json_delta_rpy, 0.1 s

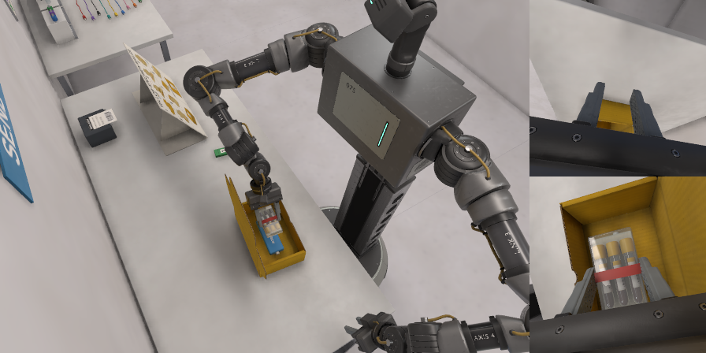R 411 -44 122, 11 49 -87, 97 -24 -1, 55. L 412 376 141, 8 -49 -87, 100 -1 9, 35. Base. Camera 759 425 1289, -31 -45 -84, -82 58 0

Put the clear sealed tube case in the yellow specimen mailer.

{"right": {"position": {"x": 0.8, "y": 0.7, "z": 0.2}, "grip": 0.42}}
